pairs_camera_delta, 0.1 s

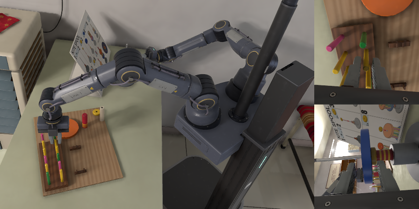R -119 -227 1656, -86 26 -44, -14 71 69, 36. L -403 143 1240, -14 71 69, 98 -1 21, 18. Base. Camera 1100, 14 -71 -69

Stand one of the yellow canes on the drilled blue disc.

R: position x=+0 y=+0 z=+0 rotation rx=+0.0 ry=+0.0 rz=+0.1 grip=-34 | L: position x=+0 y=+0 z=+0 grip=-17 | base forward=+0 left=+0 turn_left=+0.0
